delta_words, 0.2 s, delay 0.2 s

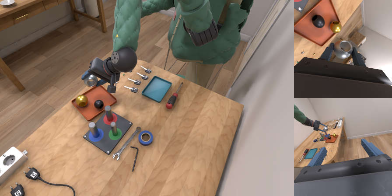R -214 421 1041, -38 24 -90, -92 4 40, 110. L -207 527 488, -71 69 16, -71 -70 -10, 55. Camera 694, 3 79 61, 100 -4 0

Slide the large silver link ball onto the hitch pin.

R right 0 L right 24 up 5 near 33 tipnear 29 cw 17 tipleft 8 close 10
